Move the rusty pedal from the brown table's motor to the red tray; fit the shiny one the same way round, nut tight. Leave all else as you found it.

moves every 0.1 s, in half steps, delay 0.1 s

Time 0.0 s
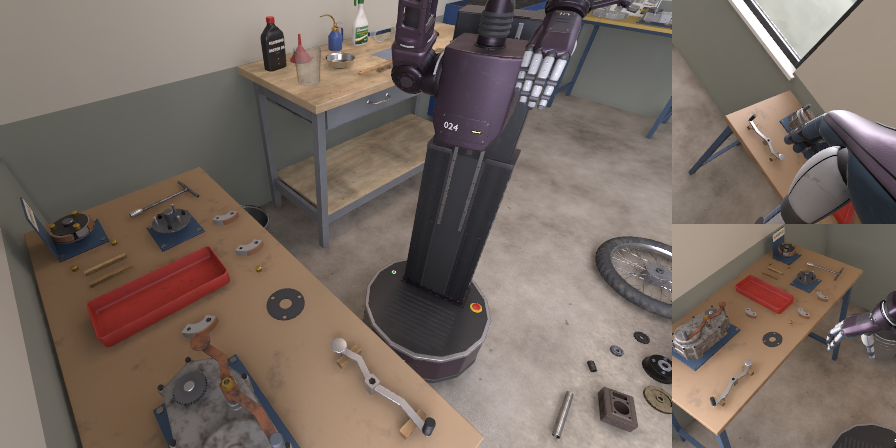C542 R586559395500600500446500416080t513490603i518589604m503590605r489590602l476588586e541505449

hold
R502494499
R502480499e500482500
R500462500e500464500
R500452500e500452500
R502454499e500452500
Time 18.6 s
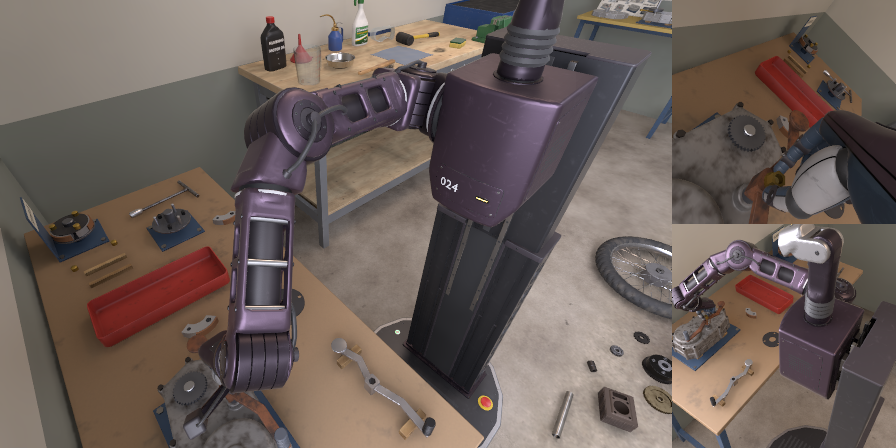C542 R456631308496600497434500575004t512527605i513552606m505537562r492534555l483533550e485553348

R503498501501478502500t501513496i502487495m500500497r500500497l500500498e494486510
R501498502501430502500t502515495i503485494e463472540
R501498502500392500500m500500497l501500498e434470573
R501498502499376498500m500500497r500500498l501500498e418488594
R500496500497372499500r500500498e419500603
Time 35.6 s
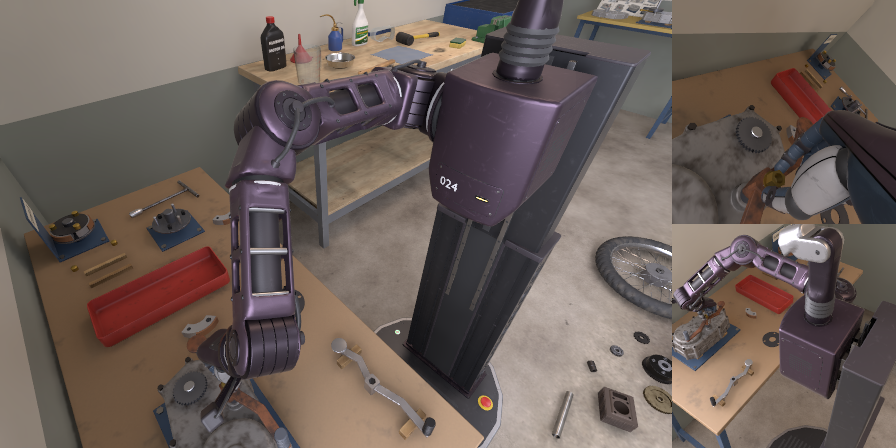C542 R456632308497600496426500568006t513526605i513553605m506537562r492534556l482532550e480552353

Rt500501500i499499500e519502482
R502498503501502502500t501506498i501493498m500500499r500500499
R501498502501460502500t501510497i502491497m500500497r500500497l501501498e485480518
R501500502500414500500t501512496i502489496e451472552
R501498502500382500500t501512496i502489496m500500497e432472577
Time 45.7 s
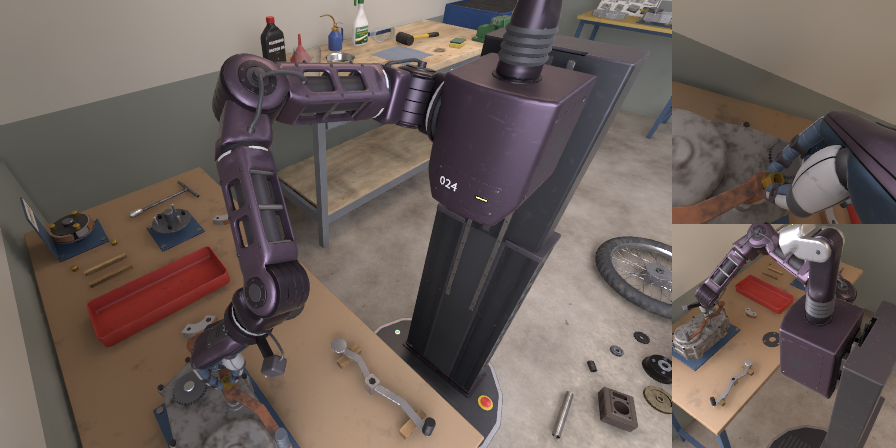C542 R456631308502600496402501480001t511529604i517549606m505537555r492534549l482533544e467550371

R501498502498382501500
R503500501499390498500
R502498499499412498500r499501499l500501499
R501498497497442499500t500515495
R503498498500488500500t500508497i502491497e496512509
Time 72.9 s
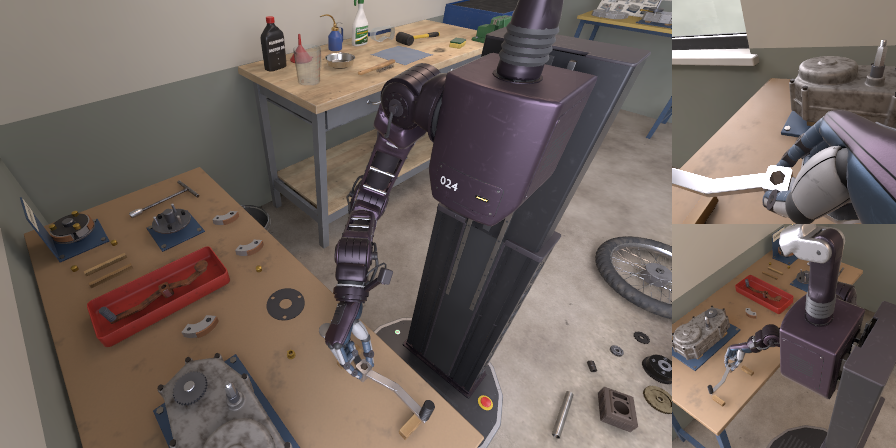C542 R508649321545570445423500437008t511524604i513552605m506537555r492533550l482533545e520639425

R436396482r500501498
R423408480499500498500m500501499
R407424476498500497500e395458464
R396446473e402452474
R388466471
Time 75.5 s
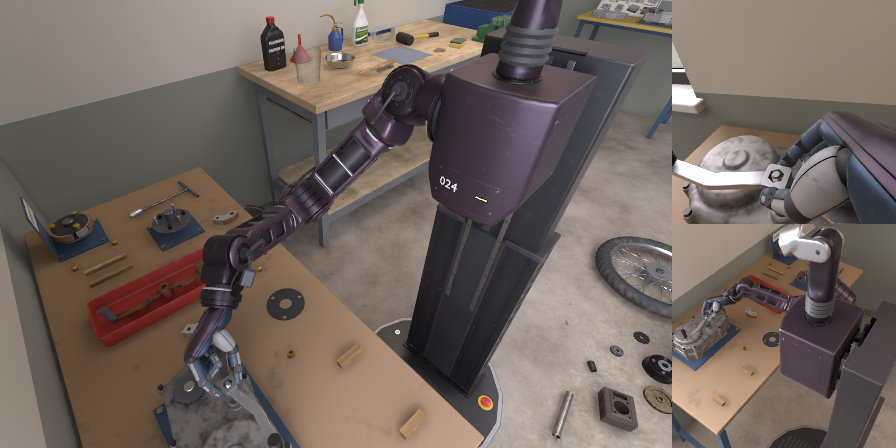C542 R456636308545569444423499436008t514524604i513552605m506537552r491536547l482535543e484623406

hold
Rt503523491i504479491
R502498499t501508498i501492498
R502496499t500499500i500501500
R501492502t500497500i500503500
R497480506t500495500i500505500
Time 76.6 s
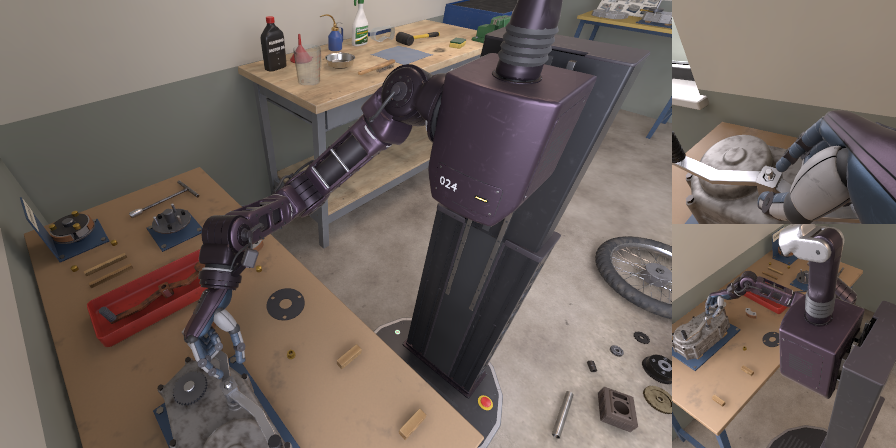C542 R456629315543575449426497433013t514521605i513556605m506537556r491534549l481534545e481621410

R546488570521476527500
R547494568521474527500m500500502r500500504e482464568
R545506564521474527500l500500501e479456568
R542518559521476527500m500500502l500500501
R537542552522476529500m500500502
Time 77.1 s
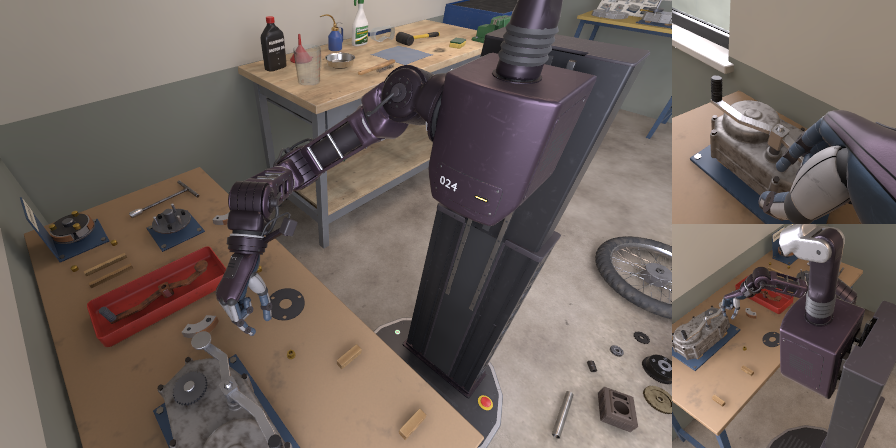C542 R466628332532590470441494419012t513522605i513556605m506536560r491534555l482533549e477614425

R531562542521476527500
R524588530520476526500m499500502
R517604520519478524500
R512610512518482522500
R510602508516484519500
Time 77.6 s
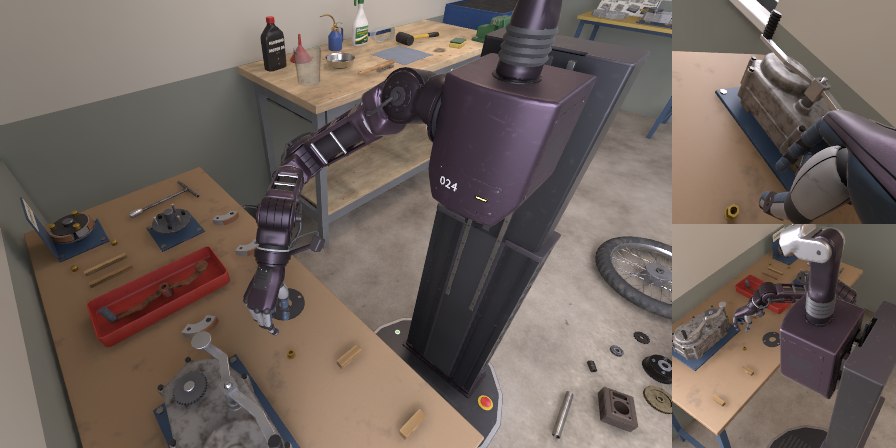C542 R471647341515598490459497409012t513522605i513556605m505536562r491534555l482533550e480613433

R509580507512488516500
R507556505507492512500
R505528501504496507500
R503512501
hold
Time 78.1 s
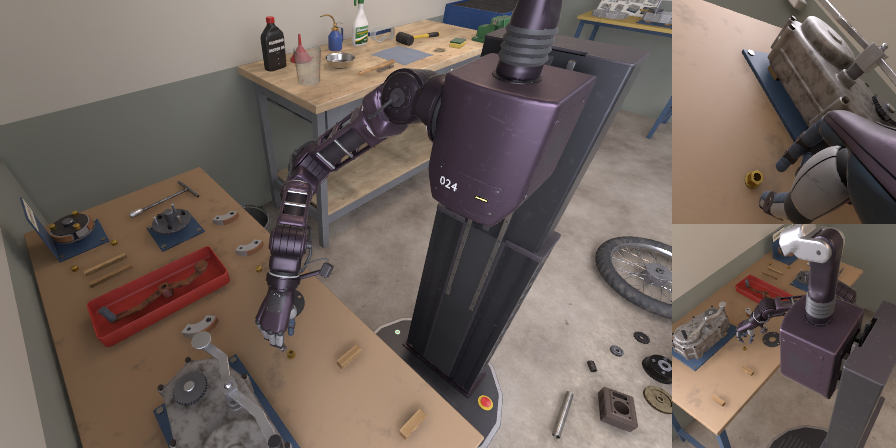C542 R472662343505600498466500406012t513522605i513556605m505536562r491534555l482533550e483617432

hold
hold
R503508494
R506518487
R509528483e498506485
R507532484t500505500i500495500e494500485
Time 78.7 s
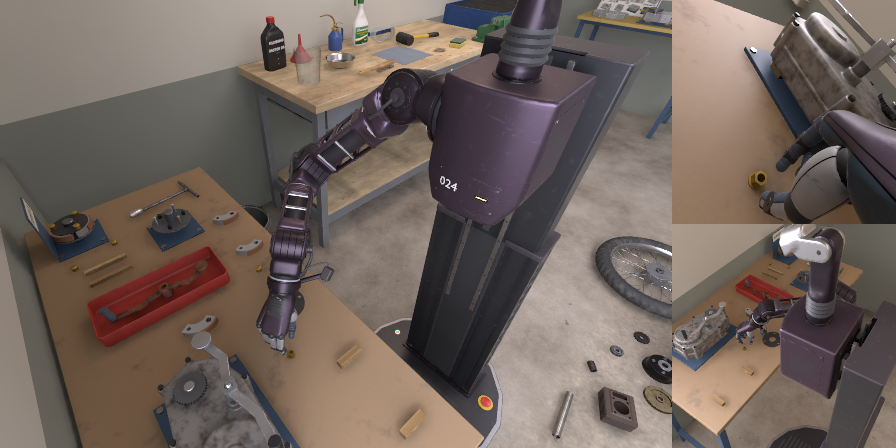C542 R473664342505600498466500406012t513522605i513556605m505536562r491534555l482533550e484618431

R505530488e495498491
R503524494t500505500i500494500
Rt500505500i501494500
R502504499t500505500i501494500
Rt500501500i500498500
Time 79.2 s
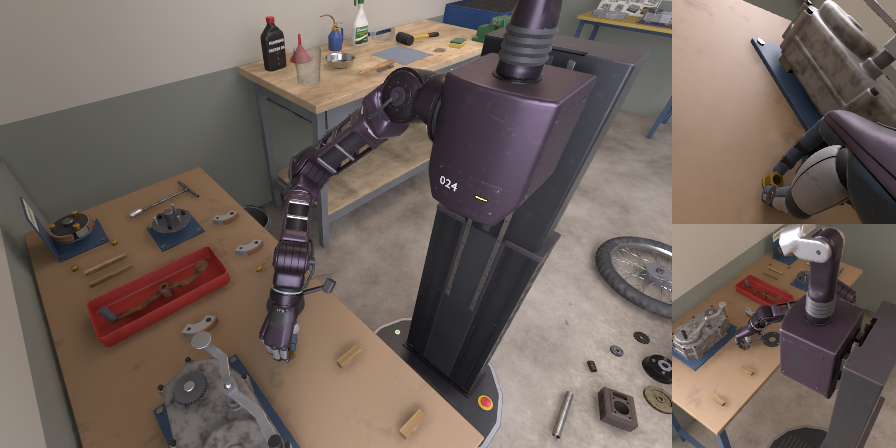C542 R473670340505600498466500406004t513527605i513550606m505536562r491534555l482533550e483619429

Rt501505498i501493497m500500499
Rt501511496i502489495m501500497r500500498l501500498
Rt501514495i502486494
Ri502488495m500500497r500500498
R502490499t501514495m500500497r500500498l501500498
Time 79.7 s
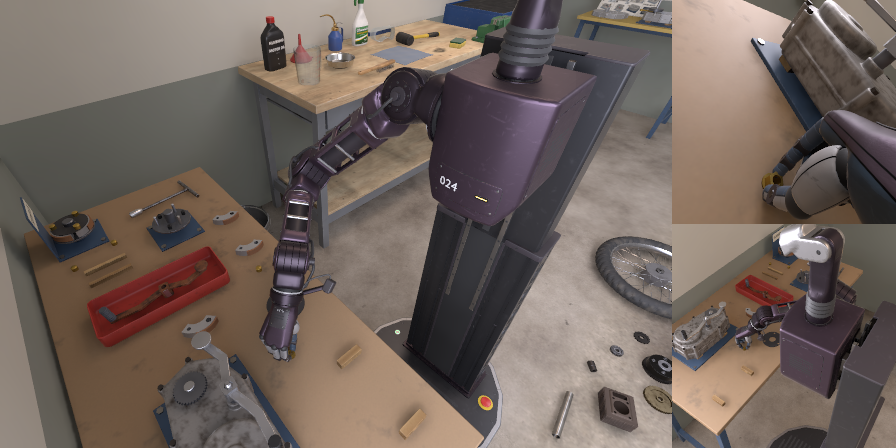C542 R473670340505600498466500406002t513528604i513548605m506536560r491534553l482533548e483619429

R502472499r500500498
R501452497m500500497r500500498l500500498
R500436496
R498418492500498500500i502486495m500500497r500500498l500500498
R497398490
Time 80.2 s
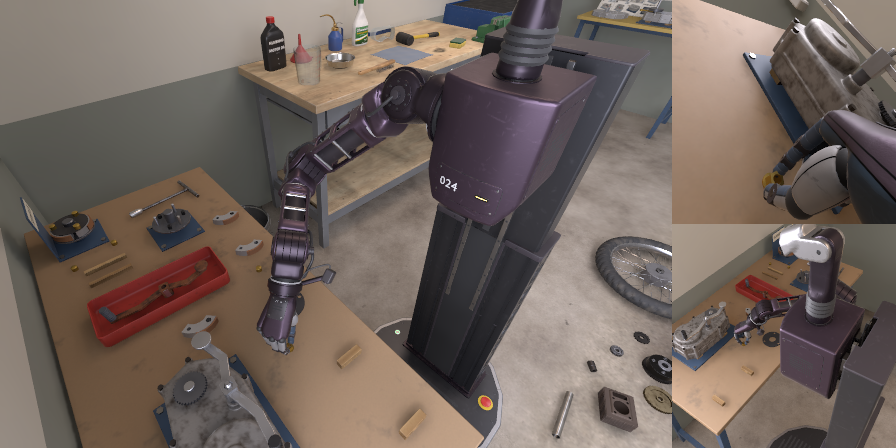C542 R473661339505600498466500406001t513529604i513549605m505537556r491534551l482533546e481616429

R495386487500496500500
R494382482t502512496m500501498r500501498l500501499e446436478
R486386471500496500500e438420465
R476398451e437416449
R463424429e449428428
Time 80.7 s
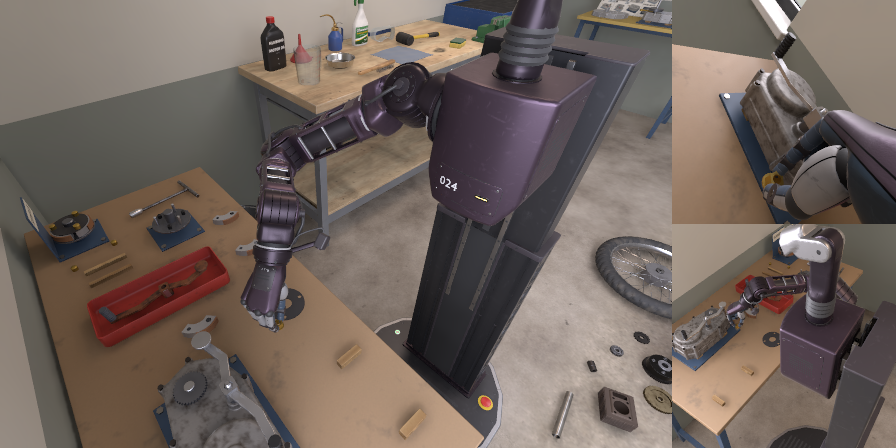C542 R471634335504600498468500405002t513528604i513549605m505538553r492535548l482534544e470604425

R454456409i502487495r500501499l500501499e465452416
R447484401500498500500
R448502403
R457510419
R470510441
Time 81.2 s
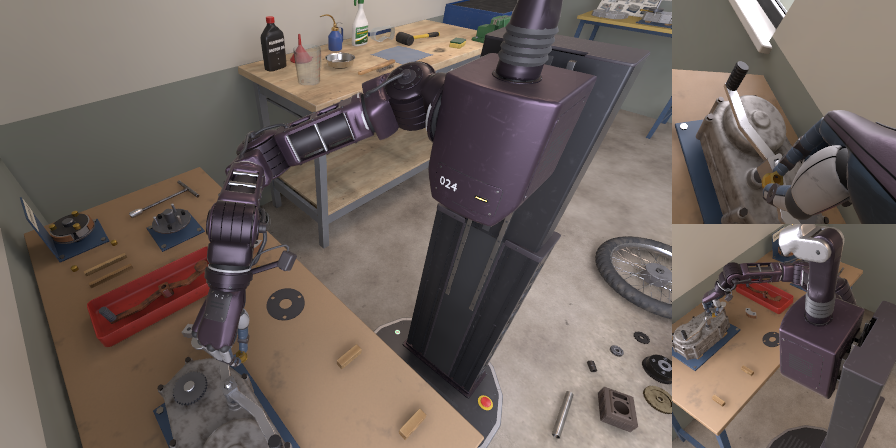C542 R459627314505600499470501405002t513528604i513549605m505538553r492536548l482535543e463594405

R483506463
hold
hold
hold
hold
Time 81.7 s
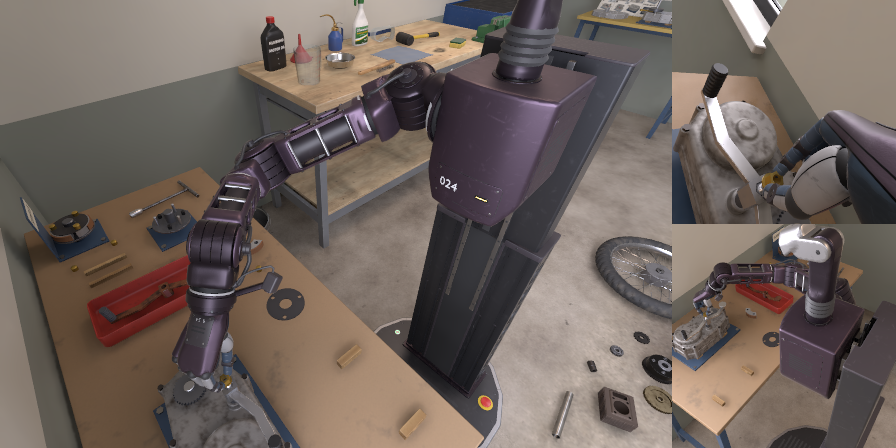C542 R456628308505600499469500405002t513528604i513549605m505538553r492536548l482535543e463594397

R502500499
R503502501498500501500t502514495i503486494r500501499
R504508502495500503500i503485494
R504510502
R504510502497500502500
R504508500498526501500
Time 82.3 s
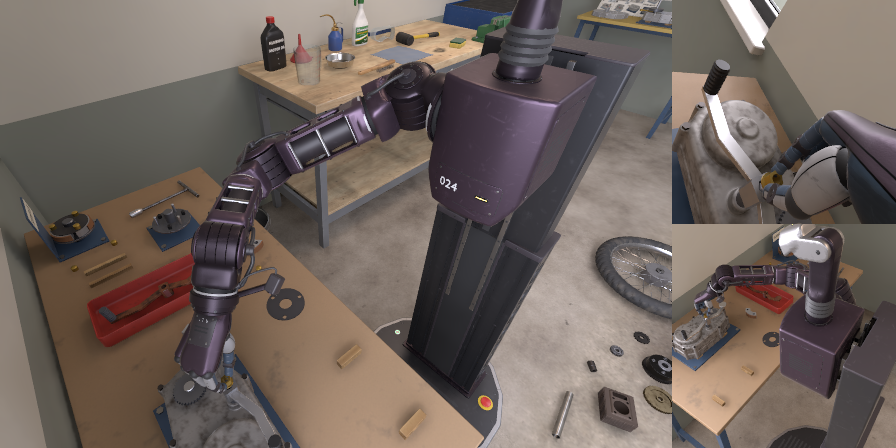C542 R456630308504600496469497405002t513528604i515548605m505538553r492537547l482535543e464595398

R504504500500570500500e504506486
R506500499500596500500e500490468
R506500499500594500500e496474458
R508500498500580500500e487438450
R509500495500572500500t506514495e480386438
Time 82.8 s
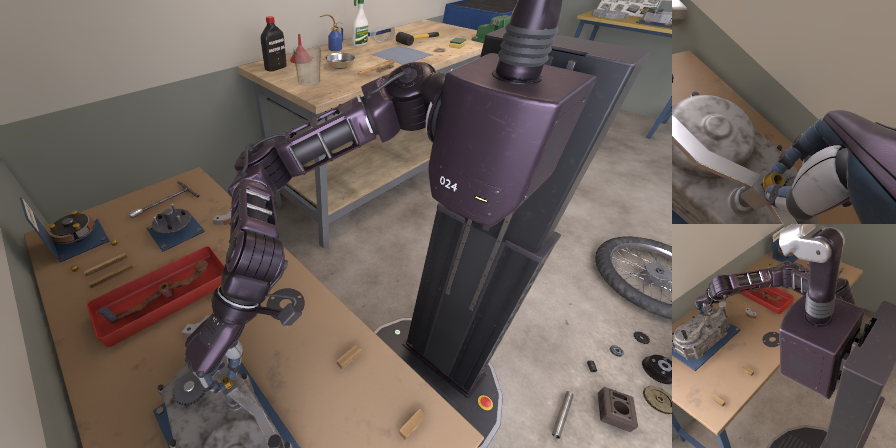C542 R456630308501600494423497436002t510529604i515548605m505538553r492537547l482535543e464594394

R508502498502576499500e487342415
R506502499503582501500t509513496e510338394
R504500500503590501500
R503502501503604501500e568390375
R502502499503618501500e593414367
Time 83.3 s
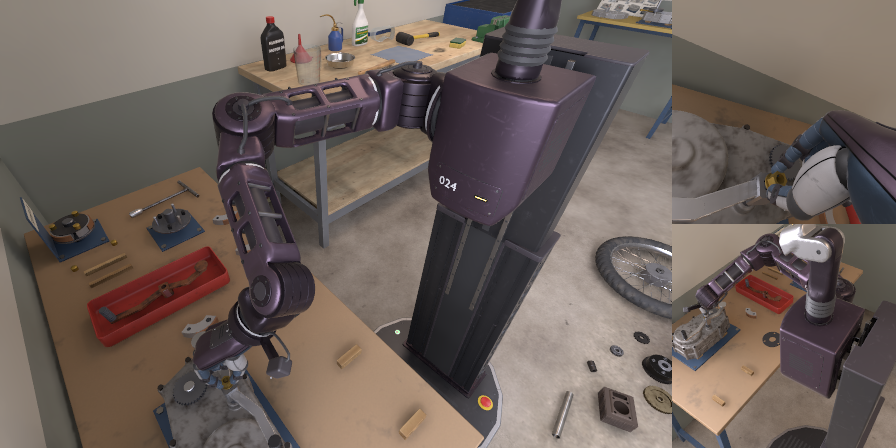C542 R456631308497600495400497497001t510530603i515549606m505538553r492537547l482535543e464564374

R502500499503626501500e609444369
R503500498503620501500e610480387
R504500495498582501500e578498427
R503498494498538501500
hold
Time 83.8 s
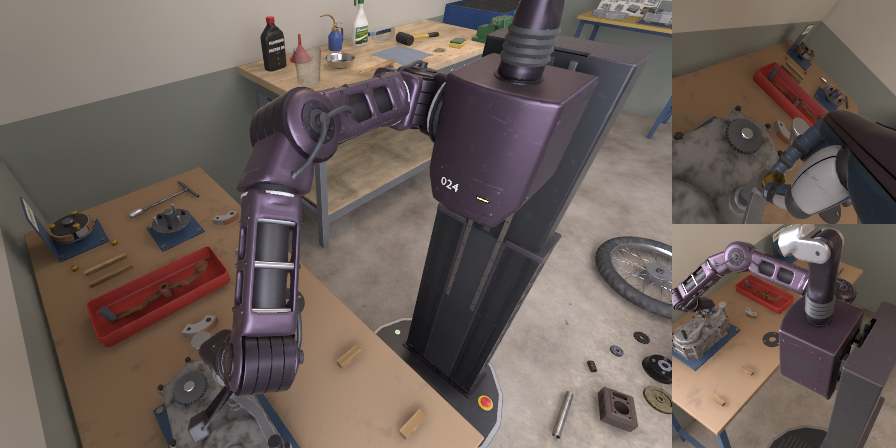C542 R456631308494600499432497573001t513529604i515550606m505538553r492537547l482535543e486552348

hold
hold
R502500496499484498500t503506498i500492497e489494509
R501500497499470498500t500499500i500499500e476488526
R501500497498458497500t500497500i500502500e467488531
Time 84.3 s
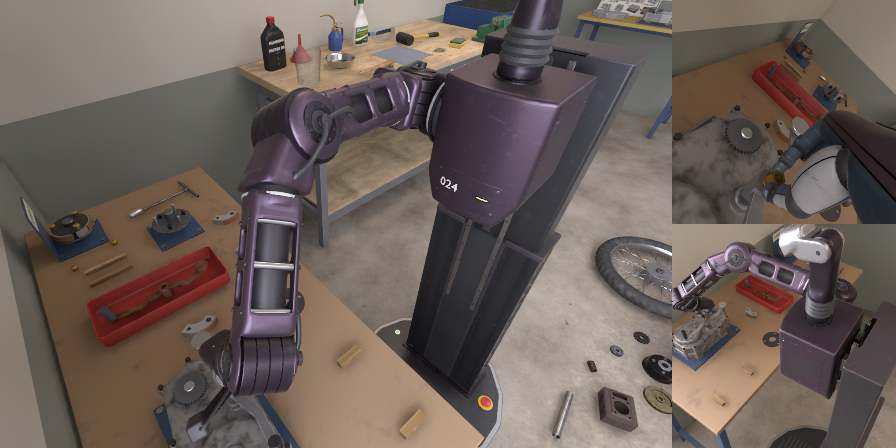C542 R456630308495600499429497570002t513529604i514550606m505538553r492537547l482535543e486552347

R501500497496458498500t500496500i501504500
R502498499496458498500t500496500
R501498502496452498500t500498500e474478534
R502498503499426498500t500499500i499502500m500500501r500499501l500500501e448494561
R501498502500398500500t500499501m500499505r500500503l501498502e430504587
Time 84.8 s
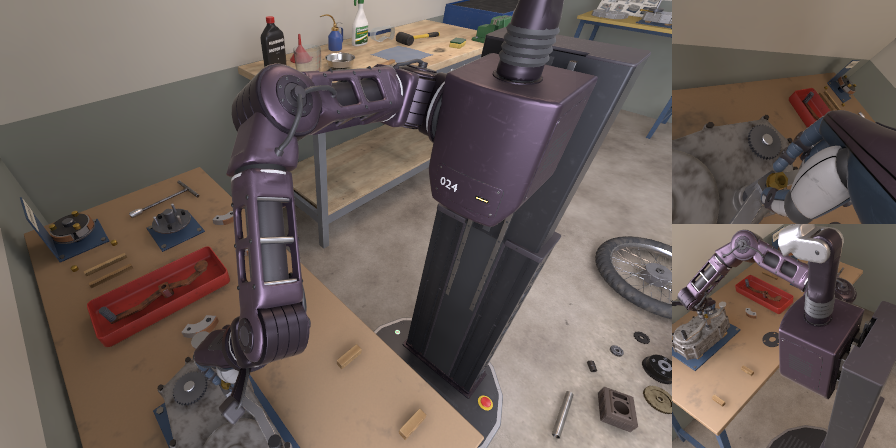C542 R456631307498600495408500539009t513525604i515554606m505538553r492537547l482535543e480547354

R500498500500380500500i498501500m500500505r500499504l500498505e423518605
R500500500499374498500m500500505r500497504l500499503e424538619
R503498501499374498500t500499500m500500505r500498505l500500502e435542619
R501498502498376501500t500506500i500494500m500499505r500499505l501500503e452536609
R500498500498386501500
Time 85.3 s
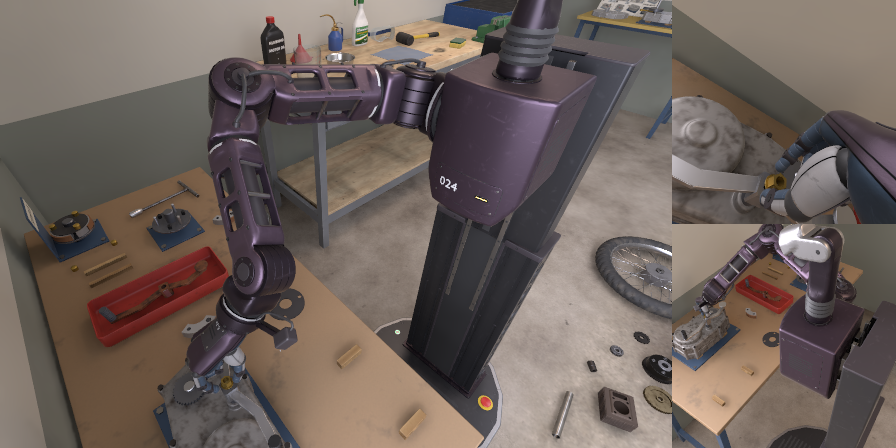C542 R456631307504600497416501445010t513524605i513556606m506537560r492534553l482533547e464552378

R503500501499400498500i500493500
R502500499499416498500t499500499i500493499l500500501e502470508
R499498498497442499500t499505498i500495498
R498498497498468501500t500510497i502490496m500500498r500500498l500500499
R500500500498488501500t501512497m500500497l500500498
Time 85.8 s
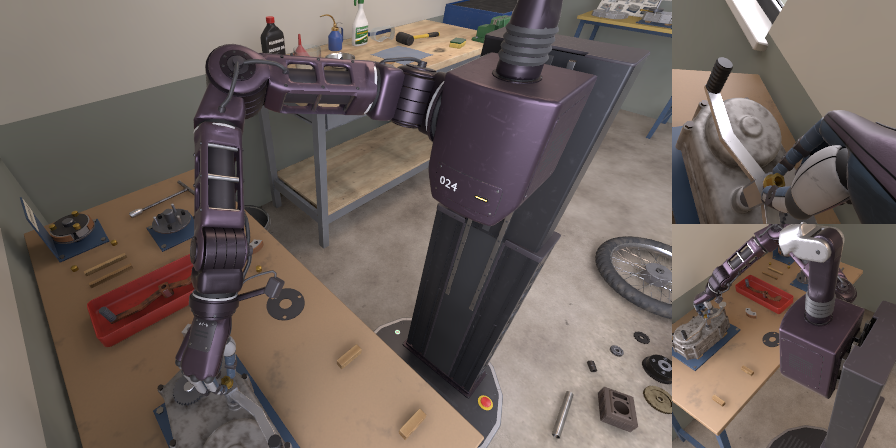C542 R456631308505600499471500404003t513526605i513549606m506536563r492534556l482533550e461550387

R501498502500502500500t500513496i501492497r500500497e497508506
R503500501500528500500t500514496i501491497m500500497l501500498e492526514
R503500501502556499500t500513496m500500497r500500498l501500498e490542518
R502500499500572500500t501509498i501493498r500500498
R500500500498590501500t502510497i501491497m500500497r500500498l500500498
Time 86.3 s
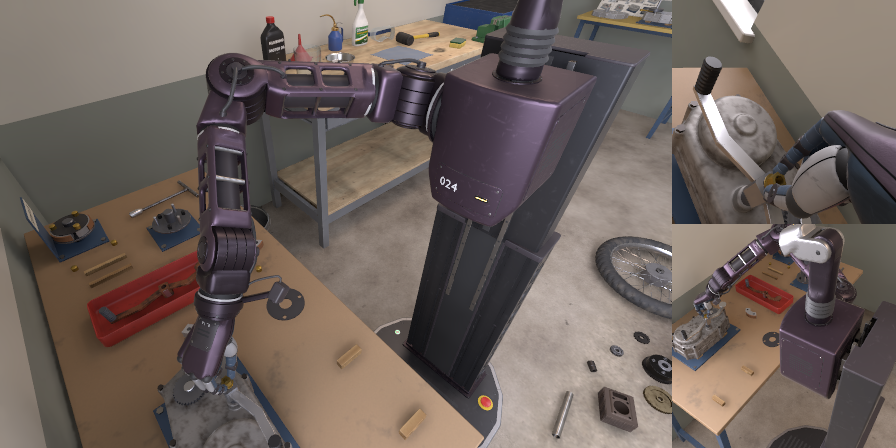C542 R456631308505600498453501412002t512528604i513549605m506537558r492534552l483533547e460554389

R502500499499608503500t502511497i502489497r500500498l500500498
R502500499501622502500t502514496i502488496m500500497r500500498e523512424
R503500498500626500500t502515495i502487495r500500498l500501498e540488398
R504502500503626501500t502517494i502486494m500500498r500501498e560460384
R504500500503628501500t503518494m500501498e573462379
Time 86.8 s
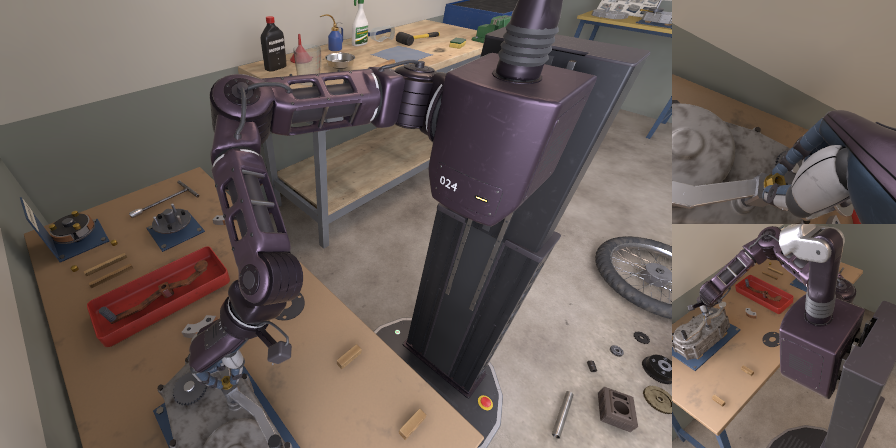C542 R456631308502600494401501483002t512527605i513548605m506537555r492534549l482534544e463558377

R504502500503630501500t503517494l500501499e580476388
R503502501503626501500t504517494r499501499e591488391
R504500500501602502500e584496407
R505500497501568502500t503515495i502488496e565502437
R502500496500502500500t501507498i501494498
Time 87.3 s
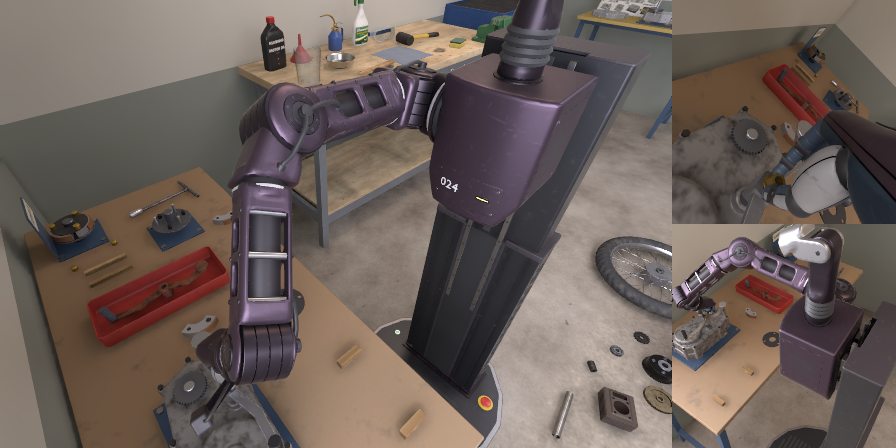C542 R456631308496600497430500571002t513528605i513548605m506538553r491535548l482535543e482552351

R502500499499436498500t499499500i500499500r501499500e474470531
R501500502499390498500t500496500i500501499e432474574
R502500499499374498500t500494500i500503499e416490598
R502500499497372499500t500495500i500505500m500500502r500500503l500499501e420504605
R503498498497372499500t500497500i500506500m500499506r500499503l500499504e422526615
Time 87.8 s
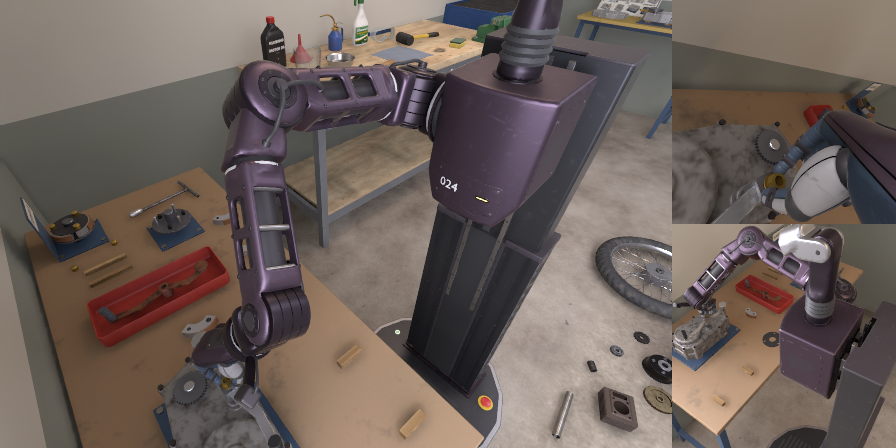C542 R456631308500600496401501516008t513524605i513551605m506538553r492534548l482535543e476548359

R503498498498372501500t500499500i500504500m500500505e429540620
R500496500498374501500t500504500i500498500m499499508r499500506l500499506e444542614
R500500500498376501500t500507500
R501500502500376500500
R502498499498398501500t500506500i500495500
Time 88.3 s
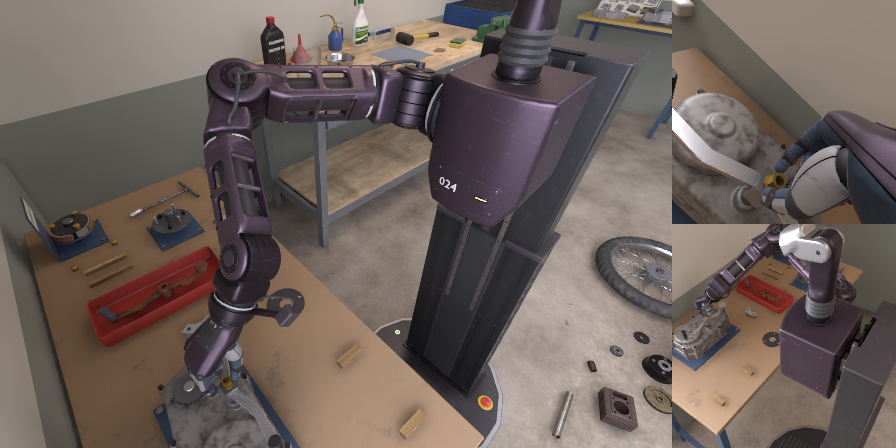C542 R456631308504600498436501423006t513526605i513553605m505536562r491534555l482533550e461555384

R498496497497432499500t500500499i500495500
R496498498497466499500i500495500e500496500
R496498498t499506498i500497499
R501500502500514500500t500514497i501494498m500500498r500500498l501500499e494514510
R503500501502544499500t501516496i502492497m501500497l501500498e493530511
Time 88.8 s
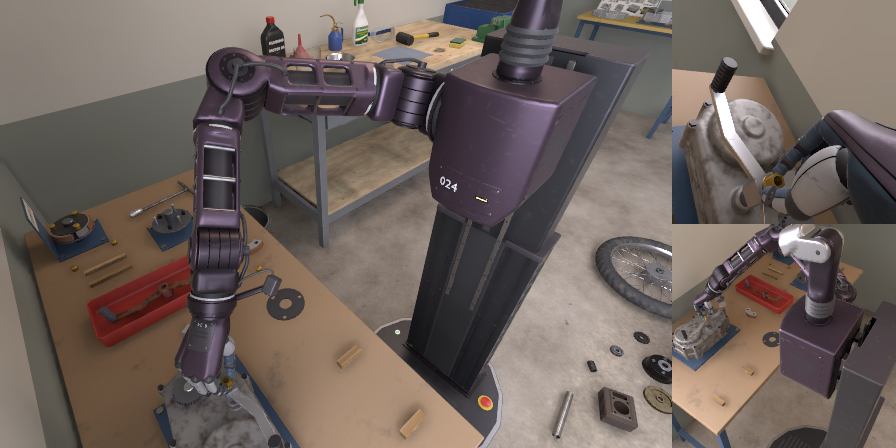C542 R456631308505600499474500404004t513526605i513549605m505536563r491534556l482533550e461552388

R502500499500566500500t501510497i501495498r500500497
R501498497498582501500i501494498m500500497l501500498
R501498497499602503500t502511497i500492497m500500497r500500498l500500498
R501500497501618502500t502513497i501491497r500500498
R503500498500626500500t503515495i502490496m500500497r500500498l500500498e533496406
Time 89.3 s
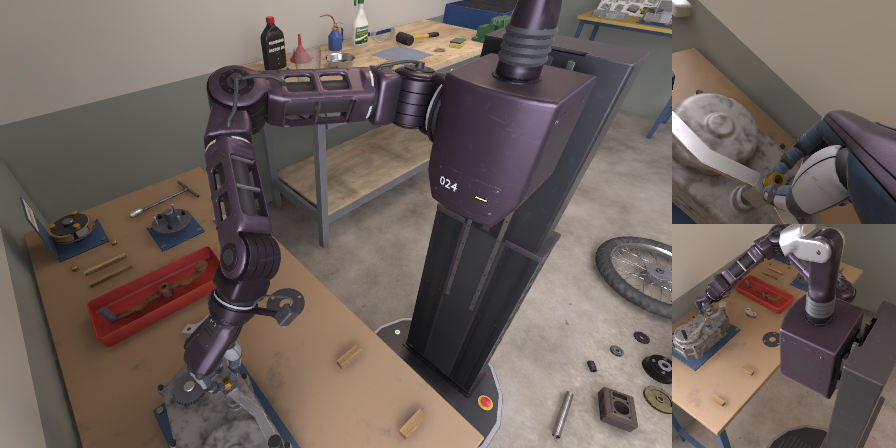C542 R456631308504600496421500438002t512528605i513549605m505536558r491534552l482533547e460558386

R503500498500628500500t503517494i502489496r500500498e553466385
R502500499501628502500t504518493i502488495m500500497r500500498l501501498e570454378
R502500499504628502500t504517494i501487495r500500498e578470385
R503500501504628502500m500500498r500501498l500501498e588486386
R502500499503616501500i502487495m500501498e590494401
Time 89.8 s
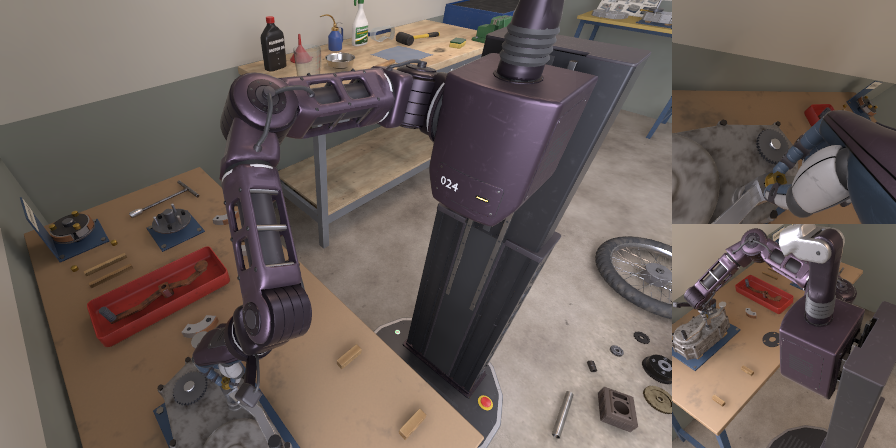C542 R456631308498600495407500537001t512529604i513549605m506536555r492534549l482534545e472553362

R503498498500582500500e571498428
R502498496500530500500t502510497i501492497
R500498500500462500500t500501500i500498500m500499501e492476514
R499500503500406500500t500497500i500501500m500499501r500499501l500500501e451470554
R501500502500378500500t500495500i500503500e421484590
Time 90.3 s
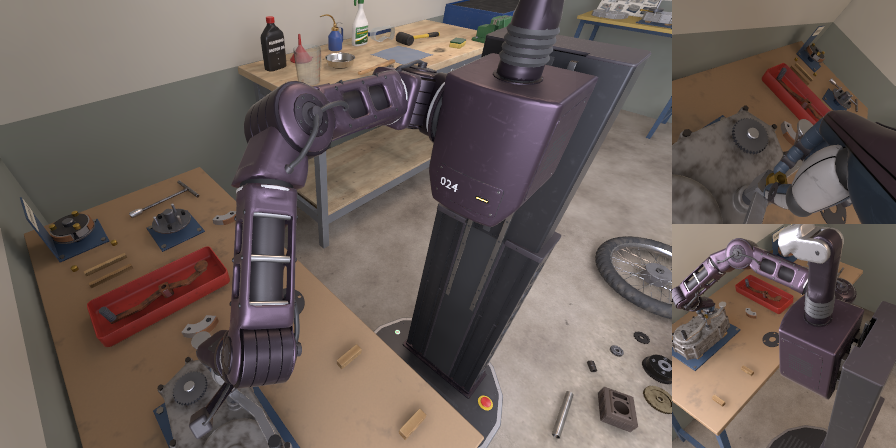C542 R456631308497600496421500561003t512528605i513551605m506537553r492535548l482534543e484551349

R503500501499372498500t500496500i500504500e418498601
R502498499499372498500e420518612
R502498499499370498500i500501500e425534621
R503498501498372501500t500498500m500500502r500500501l500500501e434546622
R501498502498374501500t500507500i500495500m500500508r500500506l501499506
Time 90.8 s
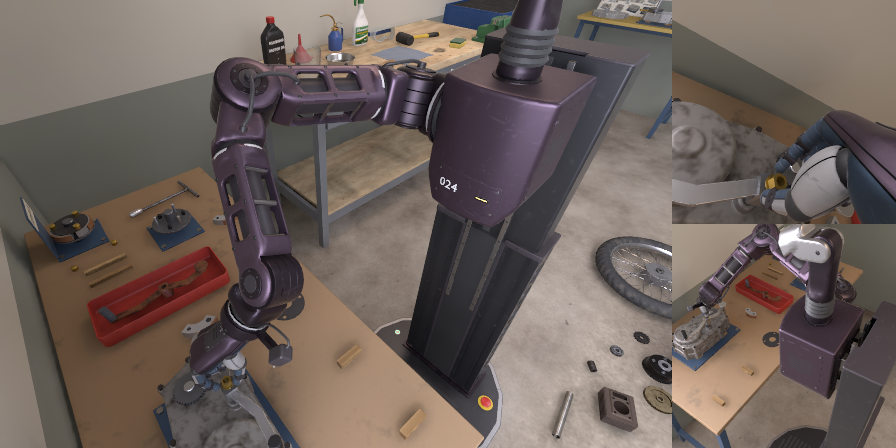C542 R456631307503600496407501462009t512524605i513554605m506536554r492534549l482534544e466551373

R503500501499376498500t500507500r500500506
R502500499499386498500i500495500
R499498498497418499500t500503499i500497499
R496496498496450500500t500508497i501491497l500500499e500492507
Rt500514495i502487495m500500497r500500497l500500498
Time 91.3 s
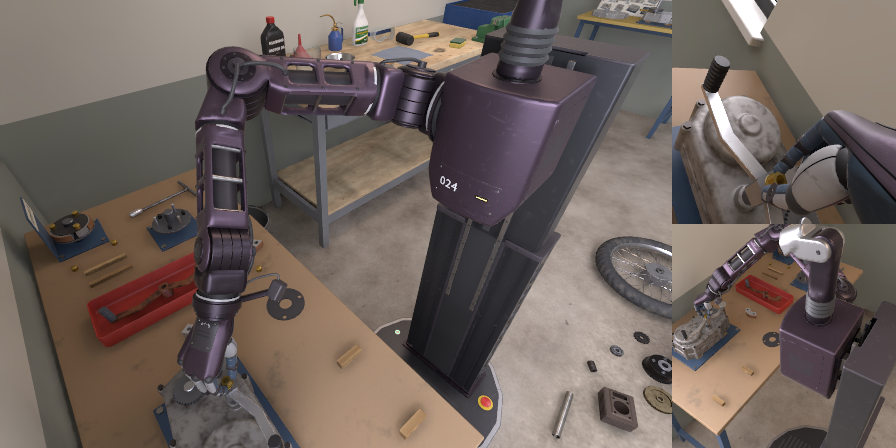C542 R456631308505600499468501405004t513527605i513551606m506536562r492534555l482533550e461551387

R499498498498492501500t500518494i502487495
Rl500500498
Rm500500497r500500498l501500498
R499498498500502500500r500500498
R500500500502522499500m500500497r500500498l501500498e496512509
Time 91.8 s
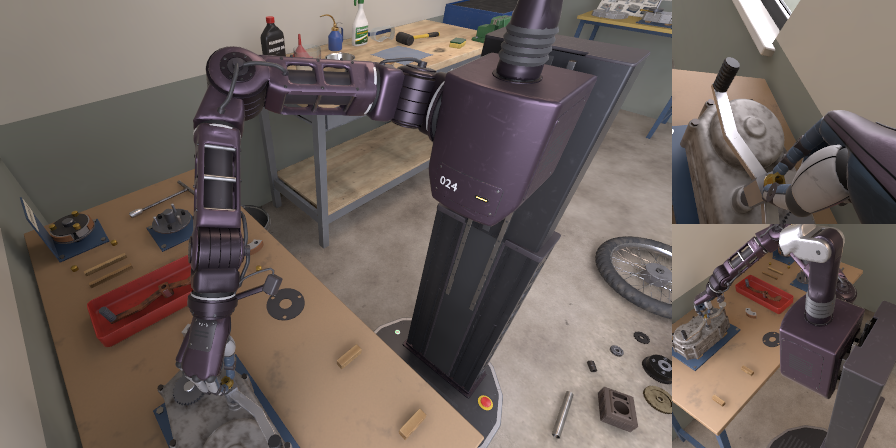C542 R456631308505600499475500403002t513528605i513549605m506537558r492534552l483533547e461551387

R502500499502548499500e490540515
R500500500500570500500t501516494m500500497r500500498l500500498
R499498498498586501500t502513496i502491497r500500498l500500498
R499500498499604503500t503514495i502490496m500500498
R502500499501618502500t502516494i502488496m500501498r500501498l500501499e520514431
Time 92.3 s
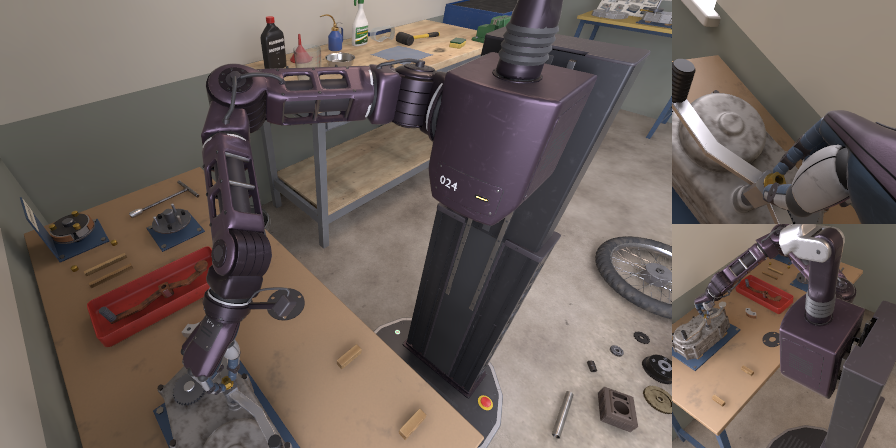C542 R456631308504600497433501426002t512528605i514549605m506537554r492533549l482533544e460558388

R502500499500626500500t502517494l500501499e535490405
R503500498500628500500e553468388
R503500501501630502500i502488495r499501499l500501499e569456381
R503500501503628501500e581466381
R503500501503628501500e592478384
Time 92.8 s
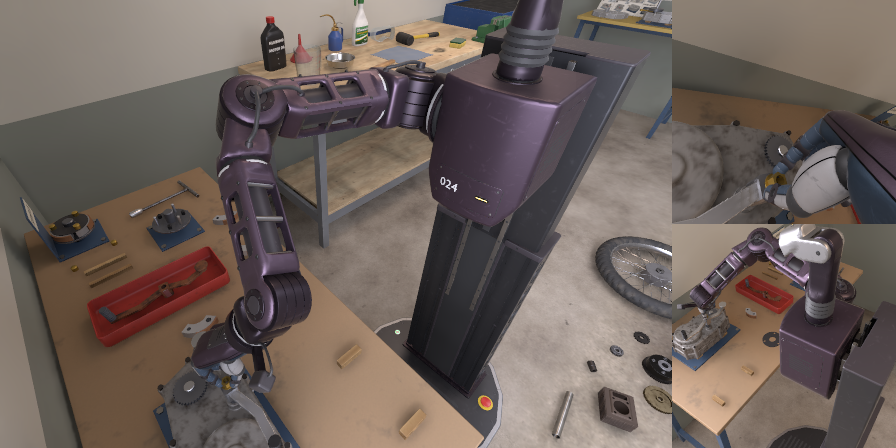C542 R456631308499600494402501519002t512528605i514549605m506538553r492535547l482535543e468555367

R503500498503612501500e592492400
R503498498501578502500r500501500e568500435
R503498498500522500500t502509497i501493498
R501500502500454500500t501500500i500498500r500499500e486474520
R501500502500400500500t501497500i500501500r500499500e446468562
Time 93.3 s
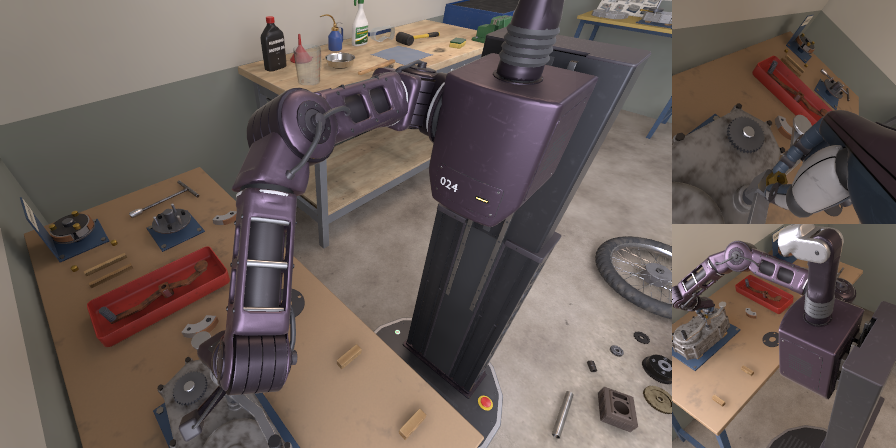C542 R456631307497600497430500572002t512529604i514550605m506538553r491535547l482535543e485552348

R501500502500376500500t500495500i500503499e420484593
R502498499499372498500t499496500i500504500e419498603
R502498499497372499500e421516614
R503498498497372499500i500501500e426532622
R503498501497372499500t500498500m500499503r500500502l500499501e436544621
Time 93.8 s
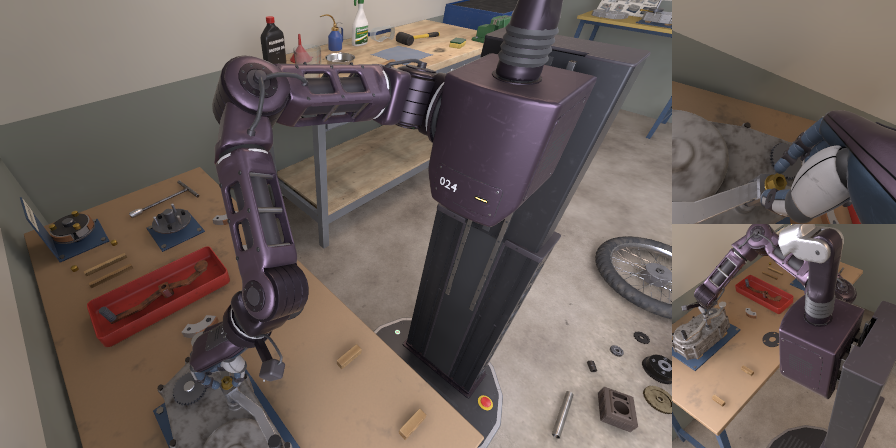C542 R456631308501600496402501480010t512524605i514554605m506538552r491534547l482535543e470549367

R500498500498374501500t500507500i499496500m499499510r500499508l500498507e456534602
R501498502498376501500t500506500i499498501
R502498499498388501500i500497501r500500506e495478531
R501496497497420499500i500498499
R500496496497454499500t501507498i502491497m500500499r500501500l501500500e502490499
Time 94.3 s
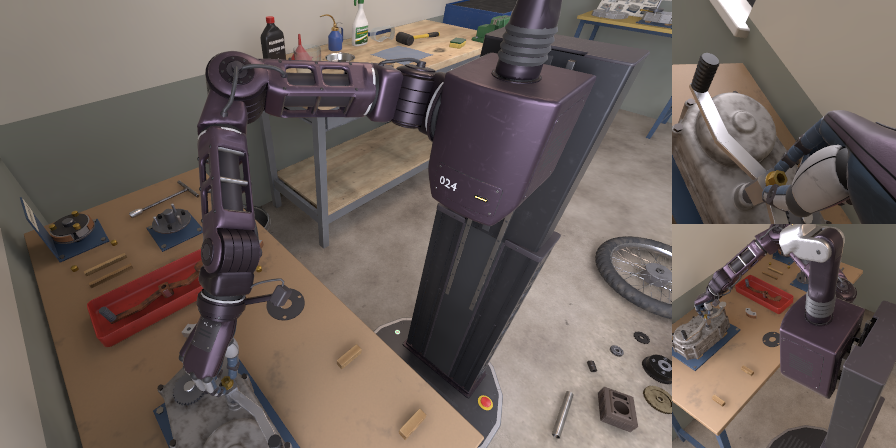C542 R456631308505600499462501408005t512527605i513553606m505537562r492534555l482533550e460553387

R498496497t501513495i502487495m500500497r500500497l501500498
R500498500500504500500t502517494i502488496e495510512
R503500501500534500500m500500497l501500498e492528514
R502500499500562500500t501517494m500500497r500500498l500500498
R500498500498580501500i501488495r500500498
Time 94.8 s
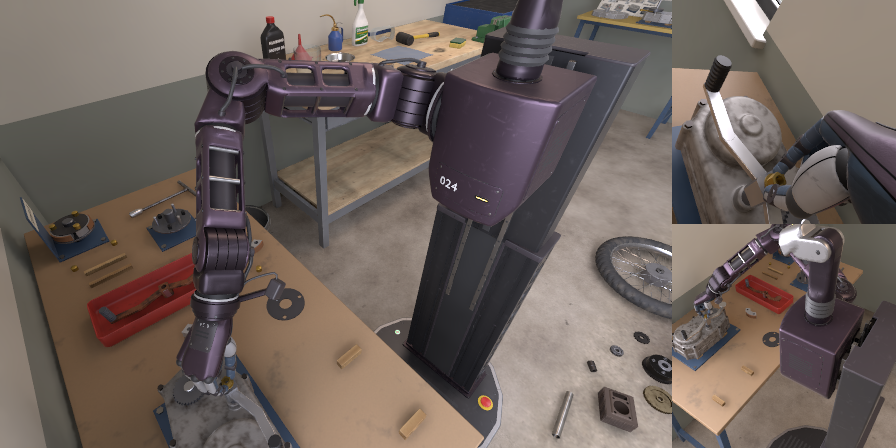C542 R456631308506600499462501408002t512528605i514549605m505537559r492534552l483533548e460553388

R502498499499596503500t503516494m500500497r500500498l500500498
R502500499501614502500
R502500499500624500500m500500498r500500498l501501498e528506417
R504500500500628500500i502489496m500500498r500500498e547474394
R504500500501626502500e565458381
